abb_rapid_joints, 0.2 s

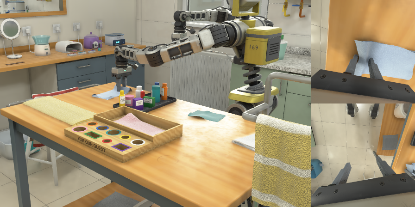R joints 100 9 -92 86 -80 90 -121, 429 24 183, 0 1 -100, -31 95 1, 75. L joints 63 38 -59 56 63 -89 17, 557 357 13, 0 4 -100, -8 100 4, 32. Torso joints 433. Base. Camera -887 1642 553, 65 -70 -31, -73 -68 1
T_ROB_R: MoveAbsJ [100.0,9.5,-92.2,86.1,-80.0,89.9,-121.4], vmax, fine, tool0;
T_ROB_R: g_MoveTo 74.9;
T_ROB_L: MoveAbsJ [63.2,38.2,-59.4,56.0,63.2,-89.5,17.1], vmax, fine, tool0;
T_ROB_L: g_MoveTo 32.4;
Set_torso [432.7];
Set_base [0.0,0.0,0.0];

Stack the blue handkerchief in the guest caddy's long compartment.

T_ROB_R: MoveAbsJ [100.0,9.4,-92.2,85.9,-80.0,89.9,-121.5], vmax, fine, tool0;
T_ROB_L: MoveAbsJ [63.1,38.6,-59.9,56.0,62.3,-89.3,17.0], vmax, fine, tool0;
T_ROB_L: g_MoveTo 26.2;
